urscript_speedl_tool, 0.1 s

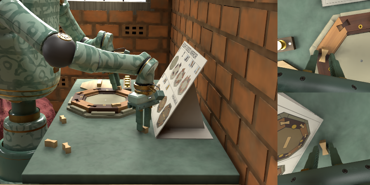R 25 441 1045, 1 100 0, -68 0 -74, 27. L -92 411 1429, 26 96 -10, -35 0 -94, 29. Base. Camera 1284, 1 29 96, 100 -2 0

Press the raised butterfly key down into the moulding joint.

speedl(in_tool([0.000, 0.000, 0.000, 0.00, 0.00, 0.00]), a=5) # right
rq_move(193) # right
speedl(in_tool([0.002, -0.001, -0.003, 0.00, 0.00, 0.00]), a=5) # left
rq_move(187) # left
set_base([0.000, 0.000, 0.00])
